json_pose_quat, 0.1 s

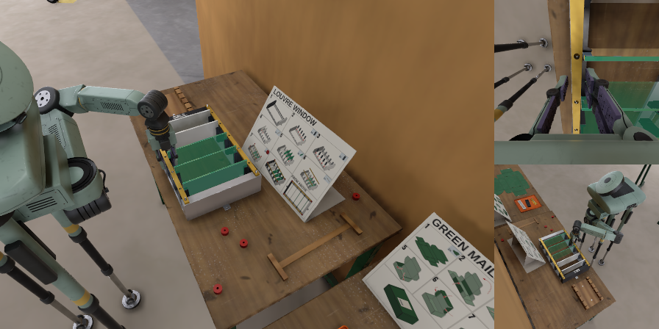R 492 115 105, 0 0 -100, 100 0 0, 30. Base. Camera 392 -671 871, 32 61 -72, 88 -47 0
{"arm": {"position": [0.492, 0.115, 0.105], "rotation": [0.001, 0.708, 0.706, -0.002], "gripper": 0.030}, "base": [0.000, 0.000, 0.000]}

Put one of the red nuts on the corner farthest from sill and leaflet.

{"arm": {"position": [0.492, 0.115, 0.108]}}
